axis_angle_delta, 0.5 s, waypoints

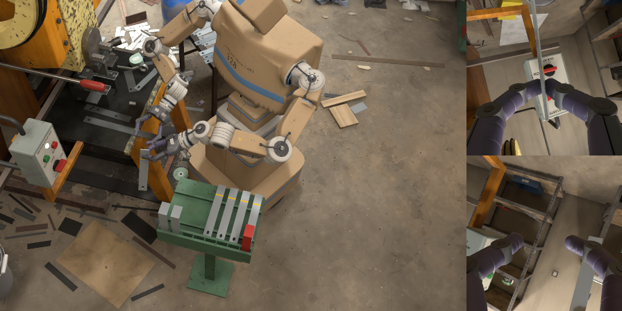R 533 -117 107, 90 12 -42, -28 90 -34, 42, tips 0 -30 146, 0 29 146. L 629 48 258, 72 -53 -44, 67 71 23, 0, tips 0 6 145, 0 -6 145. Base. Camera 1111 885 1655, -42 -37 -83, -71 70 5

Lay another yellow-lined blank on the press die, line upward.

right position: 0.0 0.0 0.0; thumb: 0.0 0.0 0.0; index: 0.0 0.0 0.0
left position: -1.0 -5.7 -0.4; rotation: -0.64 0.50 0.58 26.8; thumb: 0.0 -2.6 -1.8; index: 0.0 3.9 -2.9
